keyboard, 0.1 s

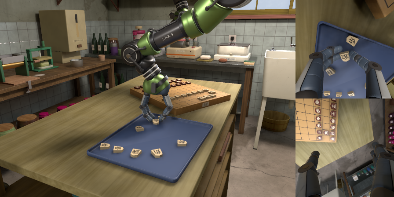R 146 100 1285, -21 96 16, -69 -26 67, 126, tips 0 -75 146, 12 74 147, -12 74 147. L 27 326 783, 0 100 1, 97 0 -25, 17, tips 0 18 145, 12 -14 146, -12 -18 146. Base. Camera 349, 0 31 95, 100 1 0

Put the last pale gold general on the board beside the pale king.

L> d2 r8 w1 i1 e1 j3 x15
